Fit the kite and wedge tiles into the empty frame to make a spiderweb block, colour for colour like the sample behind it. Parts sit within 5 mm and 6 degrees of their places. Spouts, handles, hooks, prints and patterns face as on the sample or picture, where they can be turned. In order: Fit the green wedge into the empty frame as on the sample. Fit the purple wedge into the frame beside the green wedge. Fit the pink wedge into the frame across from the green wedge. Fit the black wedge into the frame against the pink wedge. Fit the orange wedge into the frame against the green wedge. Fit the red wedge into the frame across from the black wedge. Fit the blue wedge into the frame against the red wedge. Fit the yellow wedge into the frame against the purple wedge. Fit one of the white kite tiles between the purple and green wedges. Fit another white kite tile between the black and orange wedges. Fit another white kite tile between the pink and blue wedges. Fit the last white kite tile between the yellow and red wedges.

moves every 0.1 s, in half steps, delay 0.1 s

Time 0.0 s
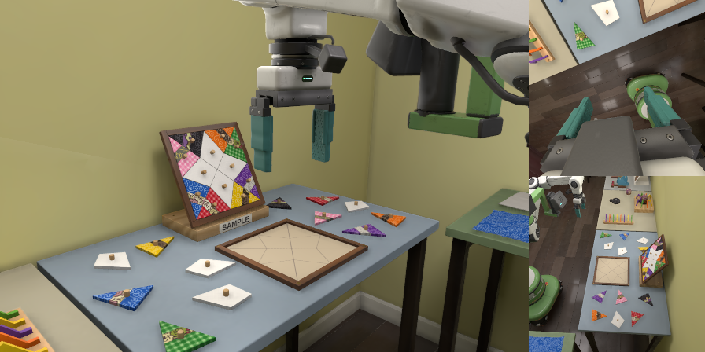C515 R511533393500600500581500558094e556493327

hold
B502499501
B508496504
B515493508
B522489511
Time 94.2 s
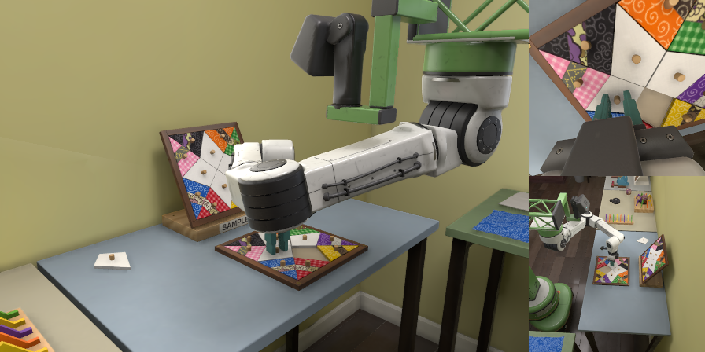C515 R509607481500600500585500553025e505545399

R500464500
R500468500
R500478500
hold
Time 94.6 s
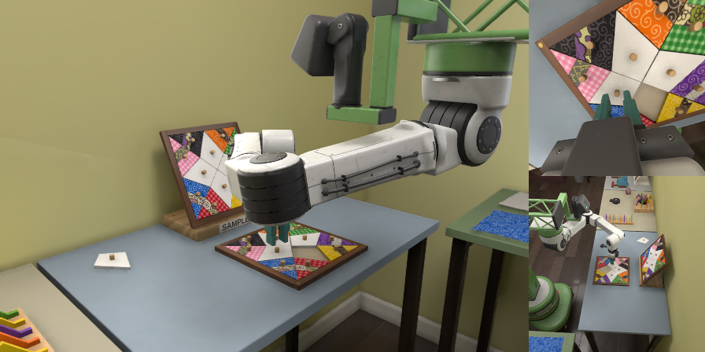C515 R509601481500600500585500553025e504542399

hold
hold
B501504500
B503514500
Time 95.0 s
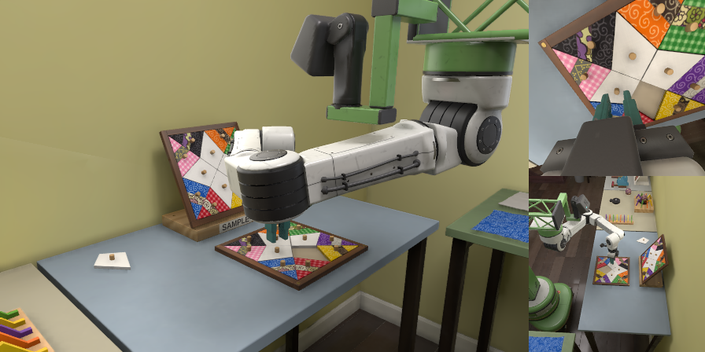C515 R509600481500600500585500553025e504542398

B506528500
B508540500
B510548500
B510550501
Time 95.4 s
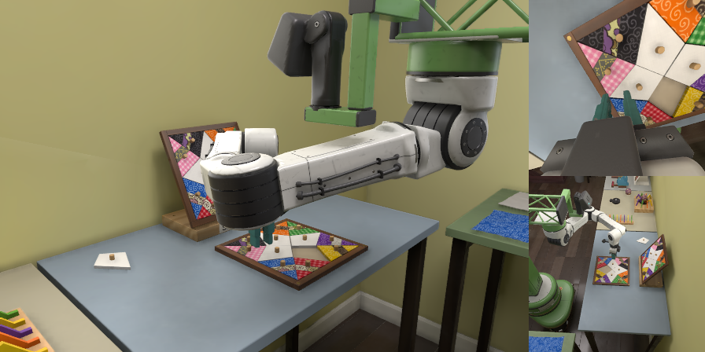C515 R495600471500600500584500553025e490542389

B510547501
B509540500
B506529500
B503515500
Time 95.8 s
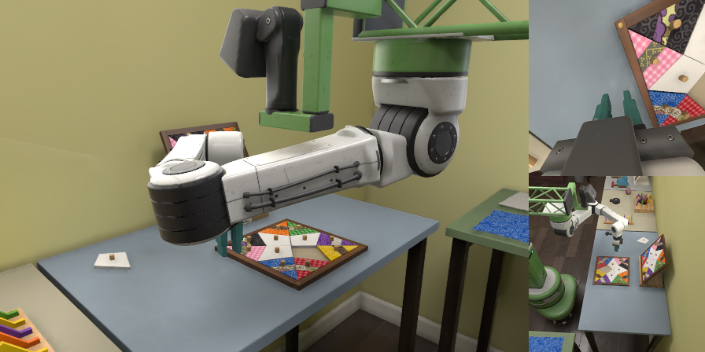C515 R479600461500600500584500554025e475542379

hold
hold
hold
hold
hold
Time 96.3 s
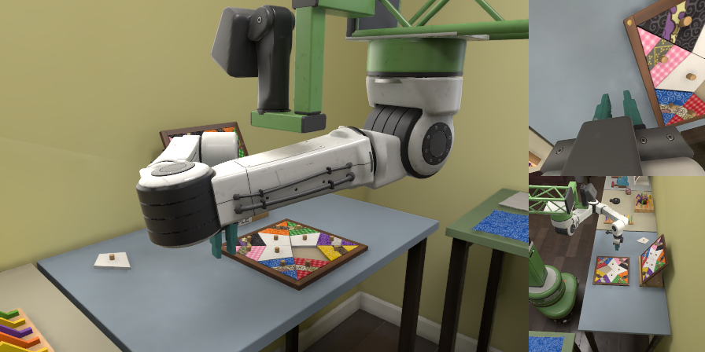C515 R479600461500600500584500554025e474542378

R484494503500498500500
R464490508500494500500
R443492510500492500500
R426496512500488500500
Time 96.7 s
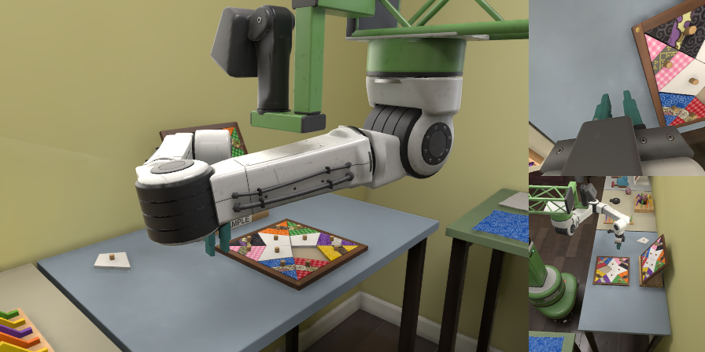C515 R472599462500600500583500556025e474541379

R411498517500486500500
R402500519500486500500e487490530
R400500519501486502500e485488537
R400500519501486502500
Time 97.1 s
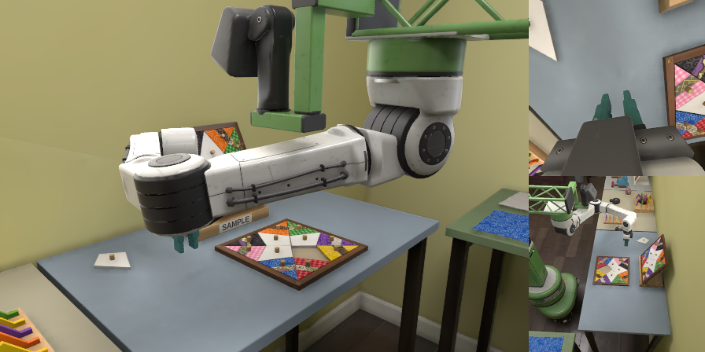C515 R452599466501600500576499565025e471540386

R401500518500486503500
R400500519500484503500
R400498519501484502500
R400500519500486500500e485488564
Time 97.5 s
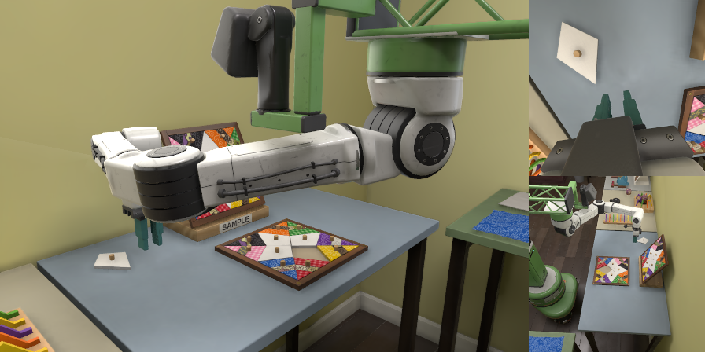C515 R431599470501600500569499573025e468539396

R407502518498486501500
R417506517500488503500
R438514512501490502500
R461522507
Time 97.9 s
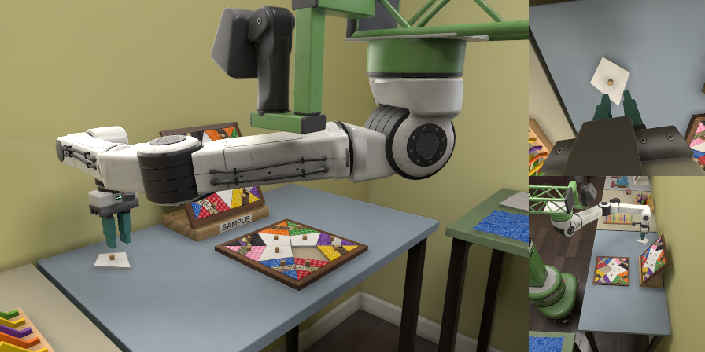C515 R414600473501600500562499579025e466538409

R481518503500498503500
hold
hold
hold
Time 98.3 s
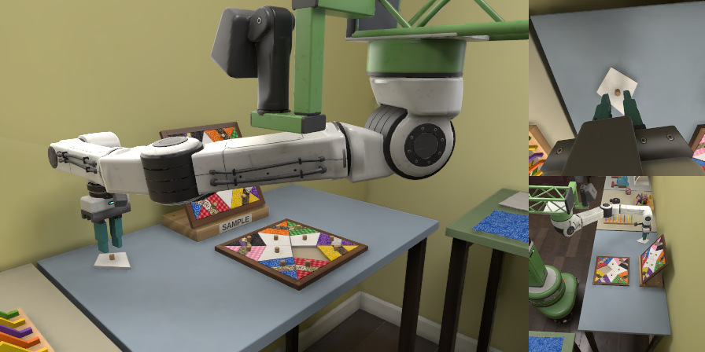C515 R411603473500600500561500579025e466539411

R501510502
R503524503
R503530503
R501526502
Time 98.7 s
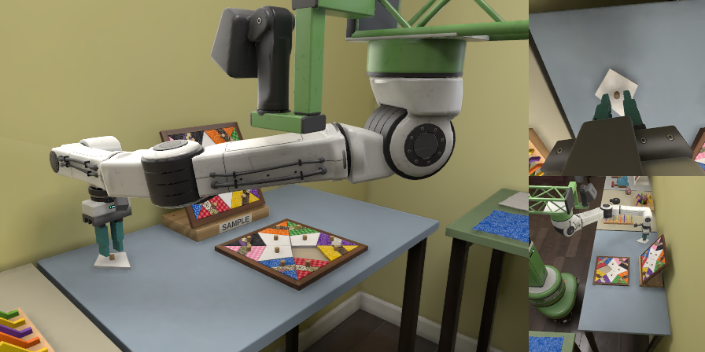C515 R412607474500600500561500579025e466542412

R500516500
hold
hold
R500498500500500500475
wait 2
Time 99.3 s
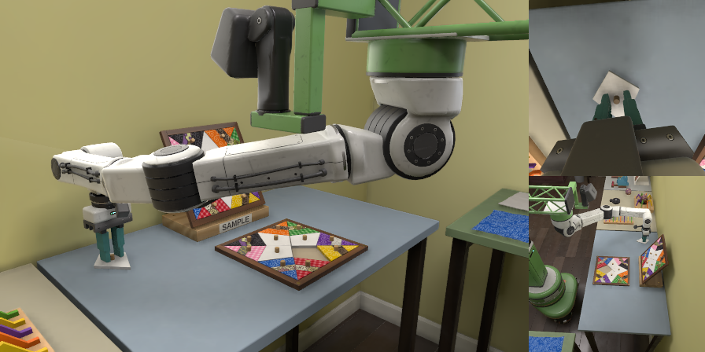C515 R412609474500600500561500579025e466543412

hold
hold
hold
hold
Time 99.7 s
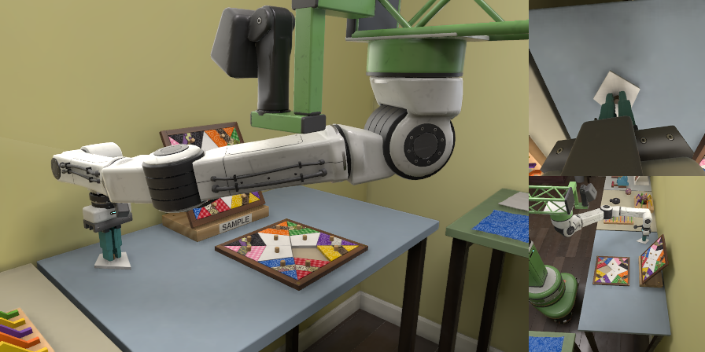C515 R412609474500600500561500579010e466543412

hold
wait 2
R503480500
R510460499e497472487
R537450502e498470470
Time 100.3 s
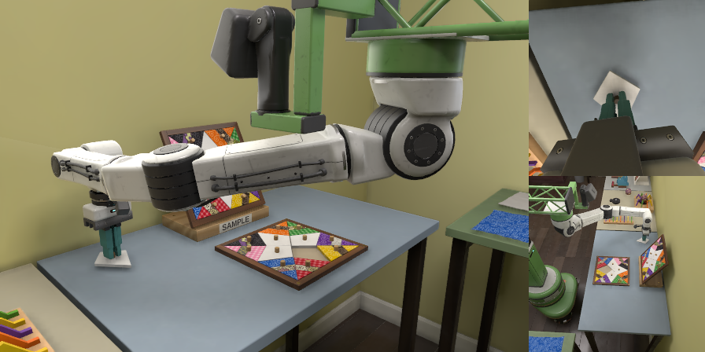C515 R412605474500600500561500579009e466540411

R568456504500502500500
R593472506500504500500
R606488505500504497500
R611498509500504497500
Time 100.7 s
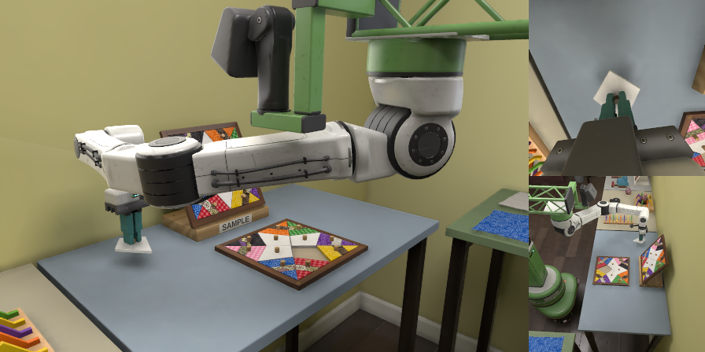C515 R430599475499600500563500578009e467539401

R613500507499506498500e508508466
R613500507e506504476
R613500507500504497500e504502483
R613500507500504497500
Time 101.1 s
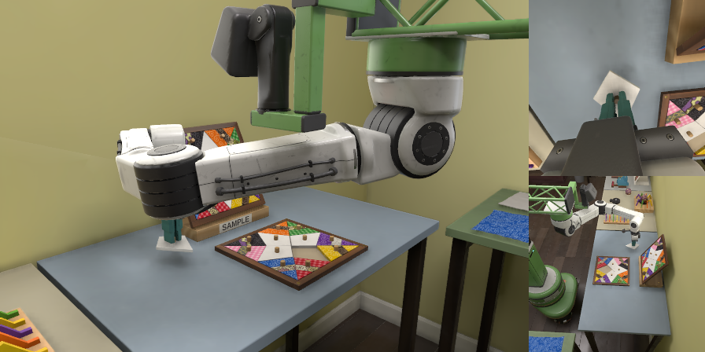C515 R453599477499600500565500576009e468540395

R611500509502506499500
R611500509
R613500507499504498500
R613500507499506498500
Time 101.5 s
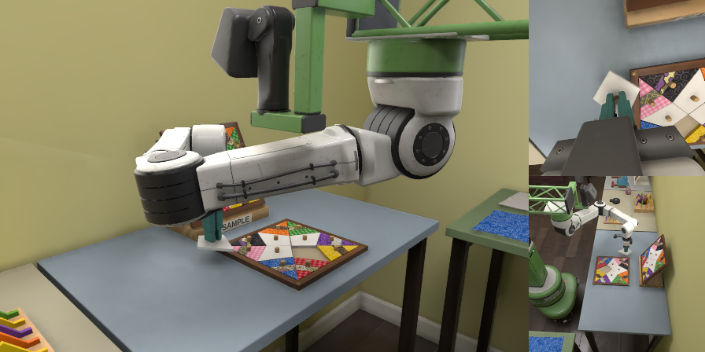C515 R477599478499600500568500573009e468542396

R611500509e495506534
R611500509499504498500
R611498509500504500500
R610498507502506499500
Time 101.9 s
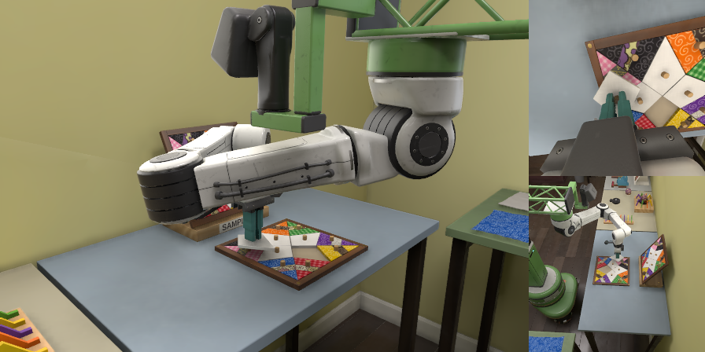C515 R500599480499600500570500571009e467544404

R610500507
R604504507499504498500e499514578
R594510508499504498500e503514580
R568520504500504500500
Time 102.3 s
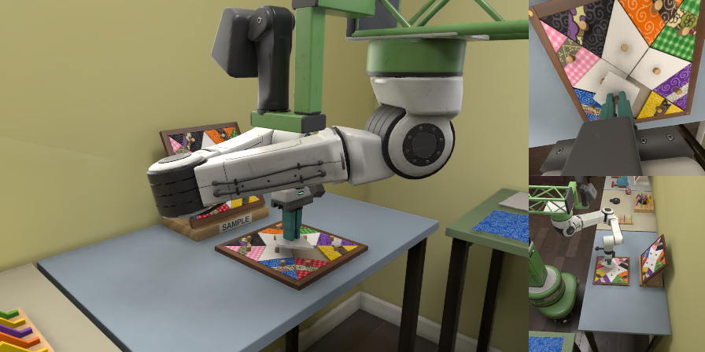C515 R522600481500600500573500569009e467548420

R542528503
R518520500
hold
hold
